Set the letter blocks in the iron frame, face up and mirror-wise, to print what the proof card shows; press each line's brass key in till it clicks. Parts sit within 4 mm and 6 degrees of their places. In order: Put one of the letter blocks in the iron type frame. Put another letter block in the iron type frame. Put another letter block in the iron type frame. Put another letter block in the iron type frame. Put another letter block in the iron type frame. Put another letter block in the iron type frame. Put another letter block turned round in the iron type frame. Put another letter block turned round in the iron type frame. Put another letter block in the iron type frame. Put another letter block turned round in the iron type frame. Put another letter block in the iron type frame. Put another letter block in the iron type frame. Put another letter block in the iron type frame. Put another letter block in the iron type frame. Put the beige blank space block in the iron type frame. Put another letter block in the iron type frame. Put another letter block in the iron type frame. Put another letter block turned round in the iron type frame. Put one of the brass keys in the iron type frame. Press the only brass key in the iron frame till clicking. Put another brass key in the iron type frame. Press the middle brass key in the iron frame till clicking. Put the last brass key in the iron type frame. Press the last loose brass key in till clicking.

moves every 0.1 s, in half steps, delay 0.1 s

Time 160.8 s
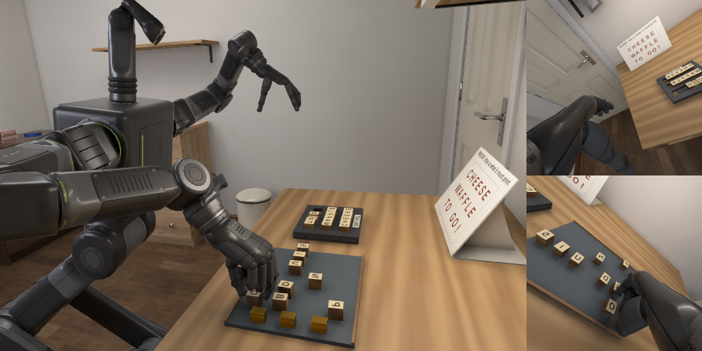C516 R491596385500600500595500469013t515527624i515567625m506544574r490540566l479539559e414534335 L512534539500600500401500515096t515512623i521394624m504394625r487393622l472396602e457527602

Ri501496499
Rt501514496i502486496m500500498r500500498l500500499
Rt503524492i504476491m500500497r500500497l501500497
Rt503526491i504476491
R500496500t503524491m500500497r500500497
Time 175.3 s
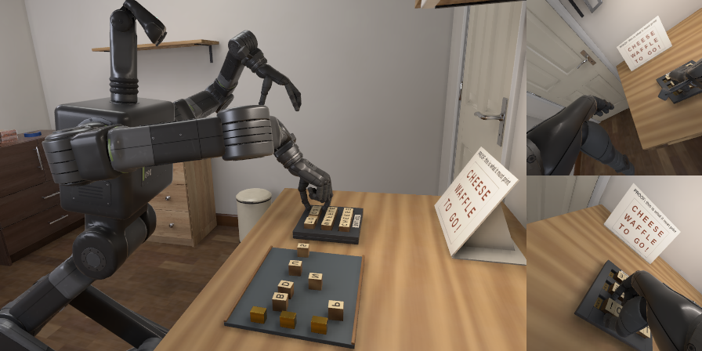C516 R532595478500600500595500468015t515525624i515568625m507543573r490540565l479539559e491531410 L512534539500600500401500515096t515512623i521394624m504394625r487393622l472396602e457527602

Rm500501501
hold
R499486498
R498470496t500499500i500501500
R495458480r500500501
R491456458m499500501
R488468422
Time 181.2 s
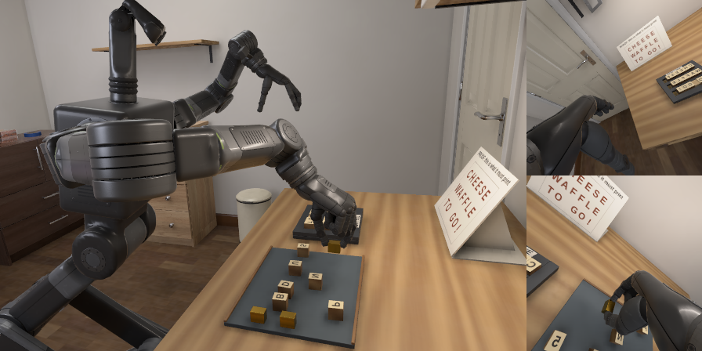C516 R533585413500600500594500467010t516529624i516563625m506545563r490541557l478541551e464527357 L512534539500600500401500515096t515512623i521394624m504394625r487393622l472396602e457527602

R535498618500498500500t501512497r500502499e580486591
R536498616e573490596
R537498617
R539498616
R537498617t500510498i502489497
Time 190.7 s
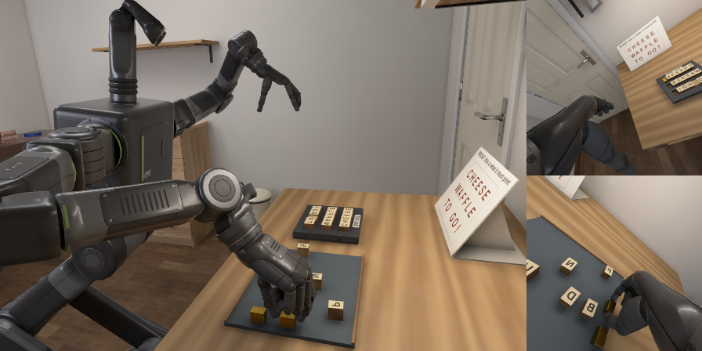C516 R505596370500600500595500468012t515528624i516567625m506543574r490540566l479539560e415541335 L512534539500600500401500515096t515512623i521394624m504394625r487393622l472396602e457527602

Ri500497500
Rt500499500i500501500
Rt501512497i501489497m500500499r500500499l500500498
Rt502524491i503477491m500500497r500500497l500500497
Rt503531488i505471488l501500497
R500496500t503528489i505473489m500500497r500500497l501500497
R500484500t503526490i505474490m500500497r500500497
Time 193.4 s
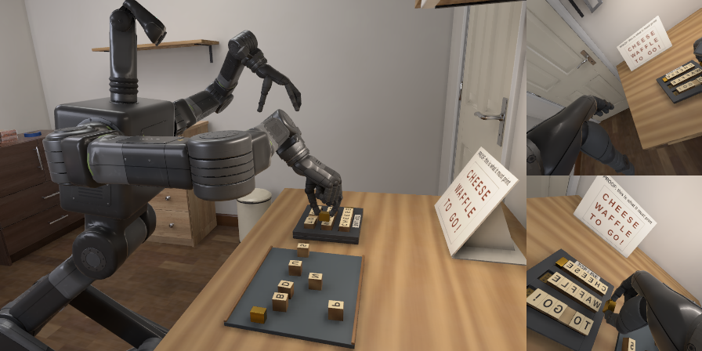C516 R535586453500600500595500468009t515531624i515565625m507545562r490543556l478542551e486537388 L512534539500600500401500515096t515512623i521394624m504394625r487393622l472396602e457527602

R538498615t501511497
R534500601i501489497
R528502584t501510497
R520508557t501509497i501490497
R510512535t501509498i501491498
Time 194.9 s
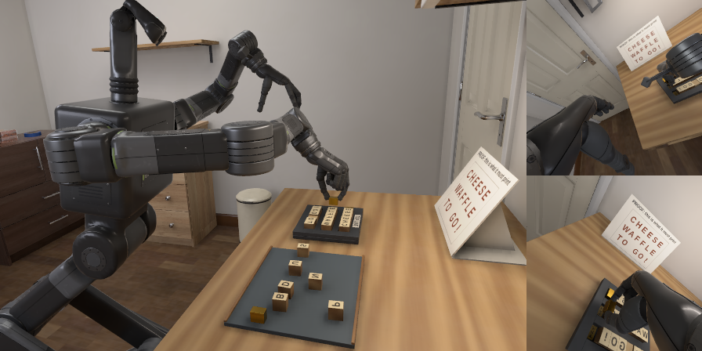C516 R544588480500600500595500469009t515530624i515565625m507545562r490543556l478542551e491538413 L512534539500600500401500515096t515512623i521394624m504394625r487393622l472396602e457527602

Rt501515496i502486496
Rt502516495i503484495
Rt502517495
R499504498t502516495
R500518500i502484495
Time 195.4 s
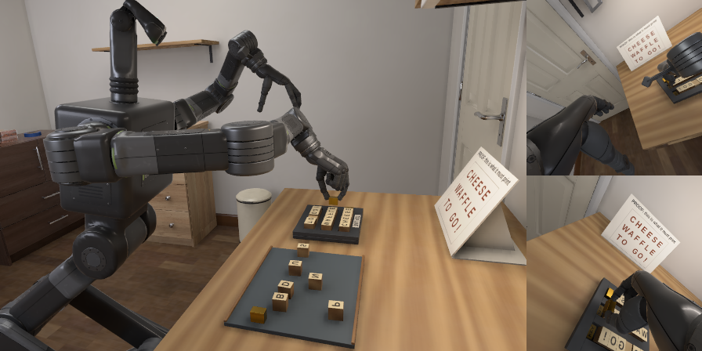C516 R544588480500600500595500469008t515531624i516565625m507545562r490543556l478542551e491538413 L512534539500600500401500515096t515512623i521394624m504394625r487393622l472396602e457527602

R500530500
R498530501
R499522498
R496514497500502500500t502515495
R496508497t501508498i501492498
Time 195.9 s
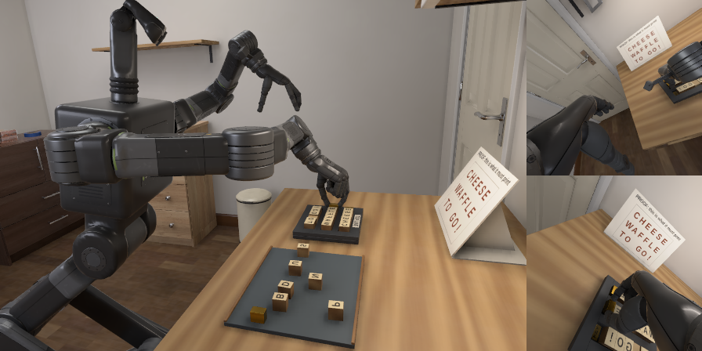C516 R544594480500600500595500469009t515531624i516564625m507545562r490543556l478542551e491541413 L512534539500600500401500515096t515512623i521394624m504394625r487393622l472396602e457527602

Rt500501500i500501500
Rt500499500i500501500
Rt500499500i500502500
R496498497t500498500i500502500
hold
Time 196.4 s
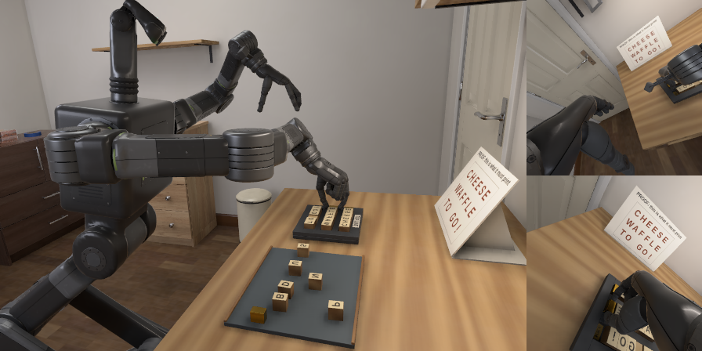C516 R544595480500600500595500468012t515529624i516567625m507545562r490543556l478542551e491541414 L512534539500600500401500515096t515512623i521394624m504394625r487393622l472396602e457527602

hold
R497484499t500498500m500499503r500499502l500499501
R497474499t500498500m500499507r500496503l501498505
R490470502t500498500m500498507r500499505l500499504
R482480504t500498500m500499507r500499503l501498504
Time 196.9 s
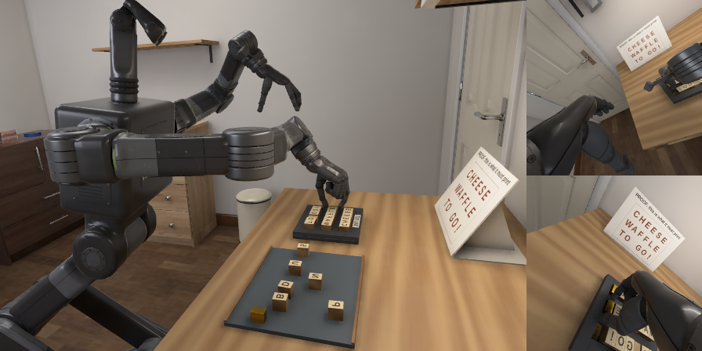C516 R544592480500600500595500468014t515527624i516568625m507543567r490541558l479540553e491540413 L512534539500600500401500515096t515512623i521394624m504394625r487393622l472396602e457527602

R473492508i499501500m500500502r499501505l500499504
R471500509m500500502l501499504
R477510507m500500502
R487516501r500500502
R496520497l500500501
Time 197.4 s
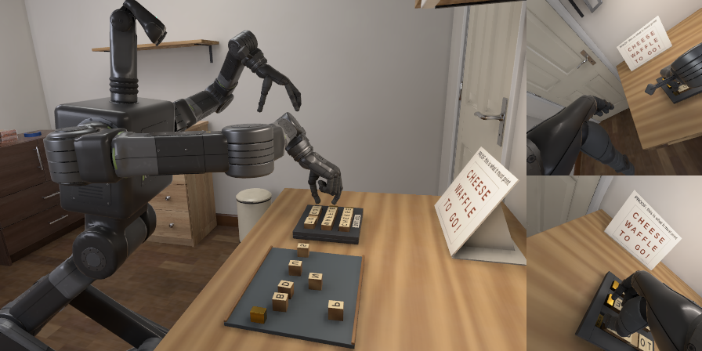C516 R539592482500600500595500468016t515525624i515569625m507542572r490541564l479539559e491540414 L512534539500600500401500515096t515512623i521394624m504394625r487393622l472396602e457527602

R499520498m499501501
R496522497r500499501
R496524497i500501501m500501501e499520503
hold
hold
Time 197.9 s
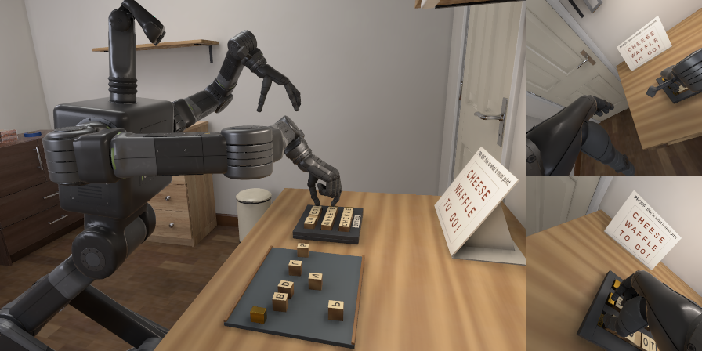C516 R539593482502600500595498468015t515525624i515567624m506543573r490540566l479539560e491541414 L512534539500600500401500515096t515512623i521394624m504394625r487393622l472396602e457527602

Ri500503502
hold
Ri500504502
R495516498i500505502
R495502498
R493484490t500499500i500507501
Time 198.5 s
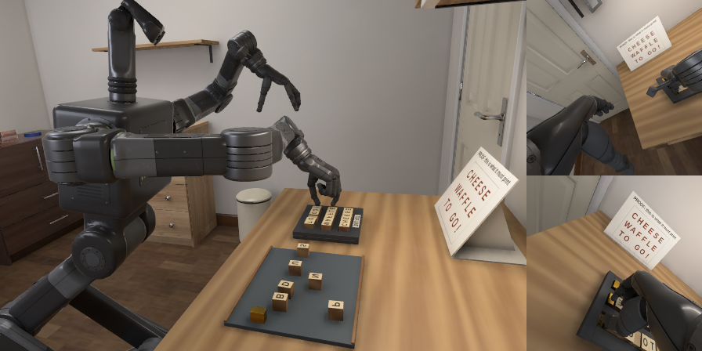C516 R539593482502600500595498468015t515525624i515567626m507543574r490540566l479539560e491541414 L512534539500600500401500515096t515512623i521394624m504394625r487393622l472396602e457527602

R489466476
R479456450i500503500
R463466420i500498499
R454484396
R451496386i500497499
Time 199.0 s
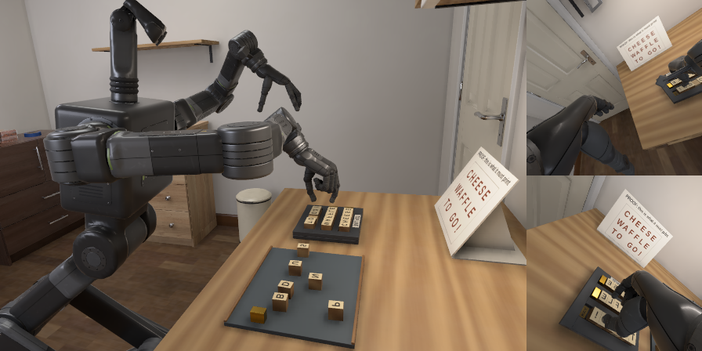C516 R534587469501600500595500468018t515524624i515571626m507544574r490540566l479539560e489537400 L512534539500600500401500515096t515512623i521394624m504394625r487393622l472396602e457527602

R450498384e465506388
R450498384
R450500384
R450500384
R450500384
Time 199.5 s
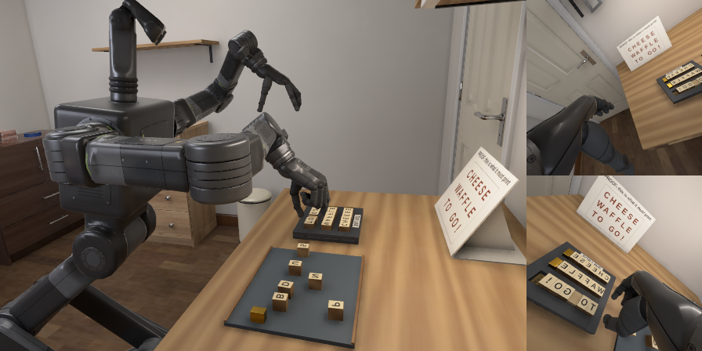C516 R522587443500600500595500468018t515524624i515570625m507544574r490540566l479539560e479538373 L512534539500600500401500515096t515512623i521394624m504394625r487393622l472396602e457527602

R450498382
R451498386
R451498386
R450498384
R449498385
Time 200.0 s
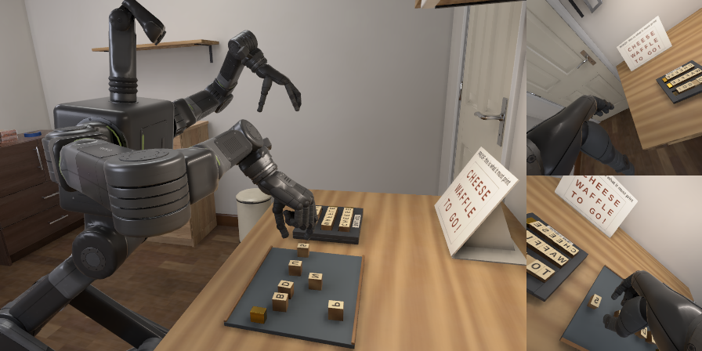C516 R511587416500600500595500468018t515524624i515570625m507544574r490540566l479539560e457538350 L512534539500600500401500515096t515512623i521394624m504394625r487393622l472396602e457527602

R450498384
R450498384
R451500386
R450500384
R453502394
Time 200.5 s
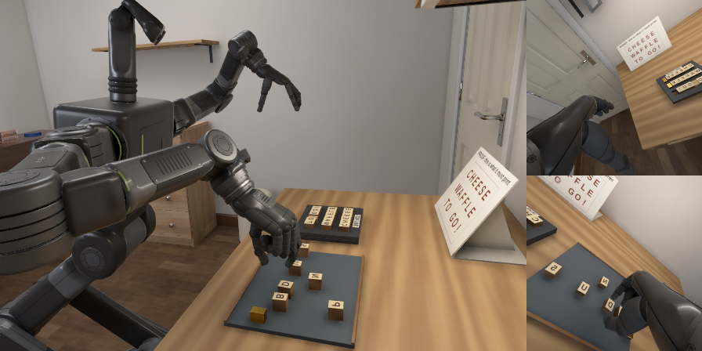C516 R500587390500600500595500468018t515524624i515570625m507544574r490540566l479539560e425539336 L512534539500600500401500515096t515512623i521394624m504394625r487393622l472396602e457527602

R459504407
R469512428
R480518452
R490518474
hold
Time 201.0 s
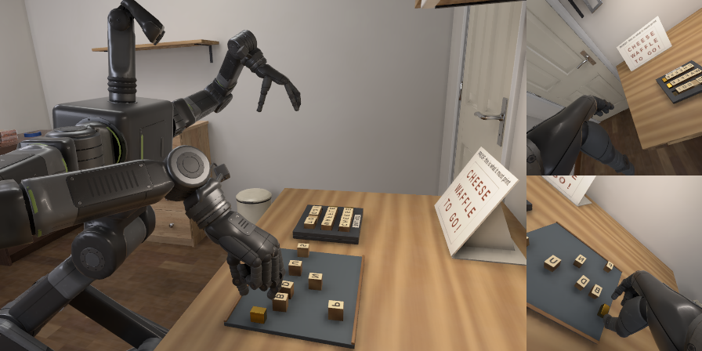C516 R493590374500600500595500468018t515524624i515570625m507544574r490540566l479539560e405539335 L512534539500600500401500515096t515512623i521394624m504394625r487393622l472396602e457527602

hold
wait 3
R501498502
R502500504
hold
hold
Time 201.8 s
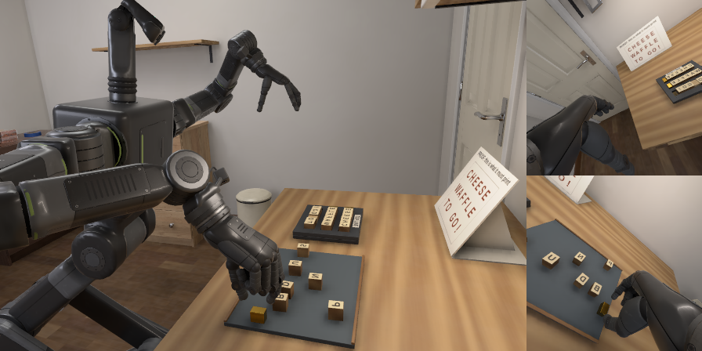C516 R493590374500600500595500468018t515524624i515570625m507544574r490540566l479539560e406539335 L512534539500600500401500515096t515512623i521394624m504394625r487393622l472396602e457527602

R500498500
hold
R500500500
R499516498
R499530498
R499534498
R500526500
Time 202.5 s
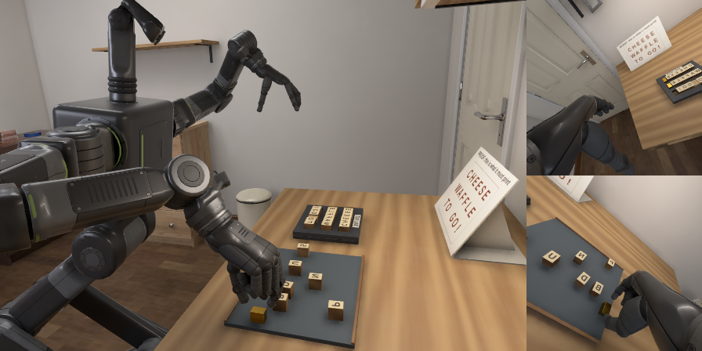C516 R493594374500600500595500468018t515524624i515570625m507544574r490540566l479539560e406539335 L512534539500600500401500515096t515512623i521394624m504394625r487393622l472396602e457527602

hold
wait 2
Rt500502500i499498500
Rt500504500i499496500
Rt500504500i500496500
Rt500504500i500495500
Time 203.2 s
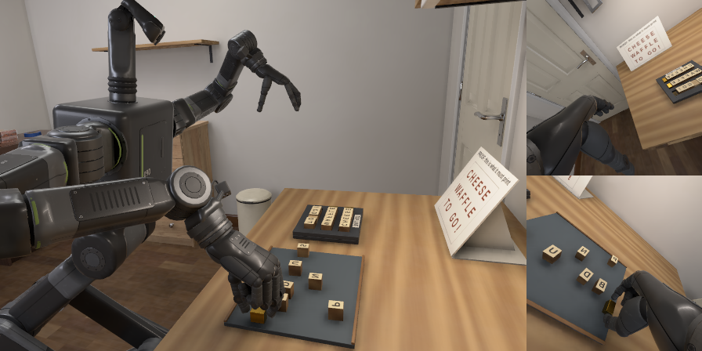C516 R493596374500600500595500468014t515526624i515568625m507544574r490540566l479539560e406540335 L512534539500600500401500515096t515512623i521394624m504394625r487393622l472396602e457527602

Rt501503499i501496499
Rt501514496i502486496m500500498r500500498l500501498
R500496500t502524492i504477491m500500497r500500497l501500497
R500484500t502525491i504476490m500500497l501501497
R501468502m500500497r500500497l501501497
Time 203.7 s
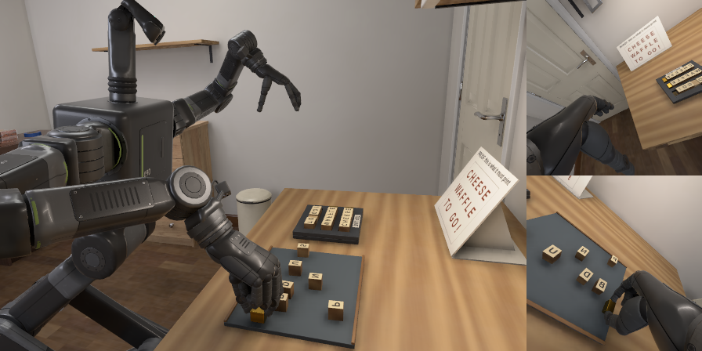C516 R493596374500600500595500468008t515530624i515563625m507544572r490540563l479539557e406539335 L512534539500600500401500515096t515512623i521394624m504394625r487393622l472396602e457527602

R502450510i504477492m500500497r500500497
R507442525t503522492i504479492m500500497l500500498
R521452559t502520493i503480493m500500497r500501497l500500498
R533470590t502517495i502482494m500500497l500500498e609492507
R543488610t502515495i502483494m500500497r500501497l500501498
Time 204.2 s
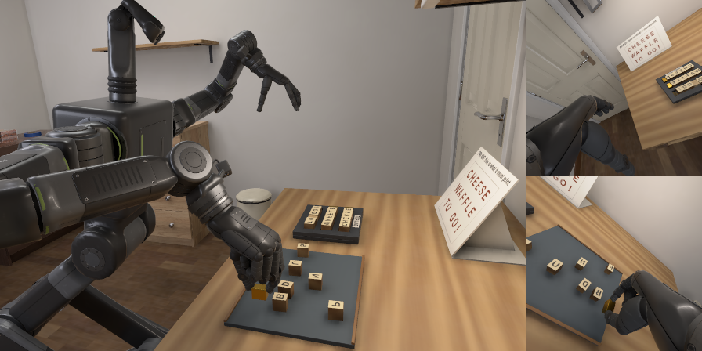C516 R495586381500600500595500468008t515531624i515564625m507544567r490541559l479540554e416539335 L512534539501600500401500515096t515512623i521394624m504394625r487393622l472396602e457527602

R544494614t502514496i503485495m500500497l500501498
R543500617t501513496i502486496r500501498l500501498
R542500617t501512497i502487496m500501498
R542498617r500501499e638494568
R542498617t501512497r500501499e629492579
